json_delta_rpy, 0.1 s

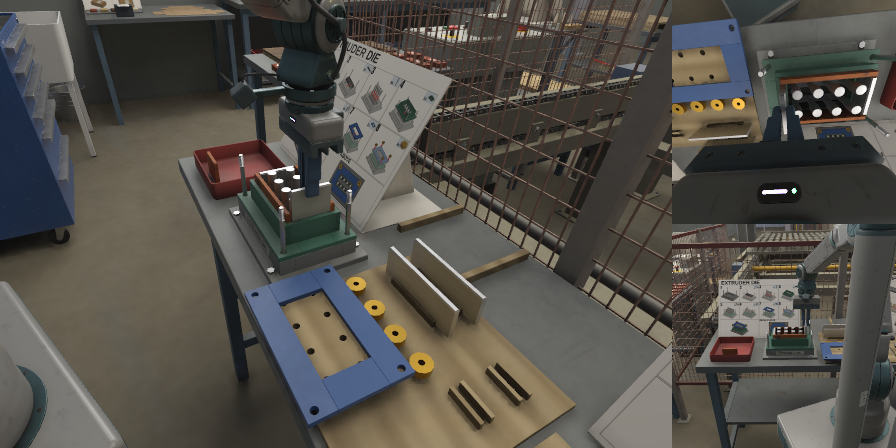R 523 -44 130, 0 0 -100, 37 93 0, 7. Base. Camera 143 -404 427, 64 51 -57, 64 -76 3

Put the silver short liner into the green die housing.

{"arm": {"position": {"x": -0.2, "y": -0.1, "z": -6.4}, "grip": 0.00}}
